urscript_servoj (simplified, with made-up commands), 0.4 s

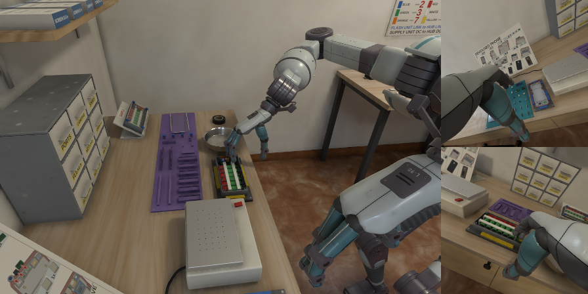R joints 137 91 -114 136 50 -53 73, 585 -354 55, 8 22 -97, 98 -18 3, 88, tips 21 4 153, 33 113 154, 10 112 153. L joints 118 55 -58 127 66 -98 63, 664 190 271, 0 0 -100, -100 0 0, 119, tips 22 14 152, 30 -130 154, 6 -130 154. Torso joints 291. Base. Camera 925 360 621, -26 -79 -56, -95 31 0
right: servoj([2.3997, 1.5910, -1.9873, 2.3756, 0.8653, -0.9190, 1.2809])
right: rq_move(66)
right: set_thumb([0.021, 0.004, 0.153])
right: set_index([0.033, 0.113, 0.154])
right: set_middle([0.010, 0.112, 0.153])
left: servoj([2.0533, 0.9589, -1.0173, 2.2094, 1.1578, -1.7168, 1.0972])
left: rq_move(0)
left: set_thumb([0.022, 0.014, 0.152])
left: set_index([0.030, -0.130, 0.154])
left: set_middle([0.006, -0.130, 0.154])
set_torso([0.291])
set_base([0.000, 0.000, 0.0000])

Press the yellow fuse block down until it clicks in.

right: servoj([2.4001, 1.5843, -1.9797, 2.3625, 0.9158, -0.9276, 1.2588])
right: rq_move(63)
right: set_thumb([0.021, 0.003, 0.153])
right: set_index([0.033, 0.113, 0.155])
right: set_middle([0.009, 0.113, 0.155])
left: servoj([2.0543, 0.9563, -1.0182, 2.2065, 1.1571, -1.7179, 1.0964])
set_base([0.000, 0.000, 0.0001])
